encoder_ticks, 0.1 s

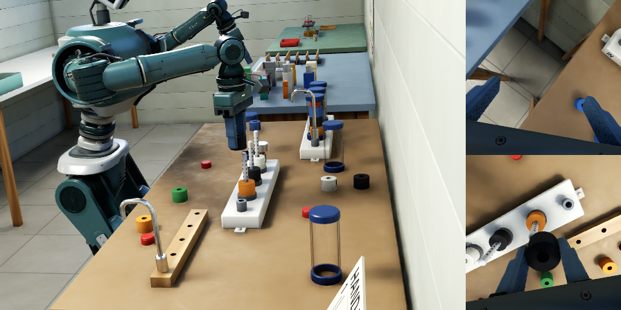R joints 100 65 -93 91 -86 96 41, 476 -388 184, 1 0 -100, -26 -97 -1, 38. L joints 139 105 -112 121 -104 100 39, 345 503 234, 37 18 -91, 44 -90 0, 110. Torso joints 417. Base. Camera 753 -1750 588, -20 93 -30, 98 18 -8
3190,2786,990,3079,1074,3136,2511,38,3633,3248,779,3427,866,3191,2492,110,417,0,0,2048

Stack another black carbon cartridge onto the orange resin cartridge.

3177,2762,988,3064,1070,3121,2520,29,3633,3249,779,3428,867,3192,2493,110,417,0,0,2048
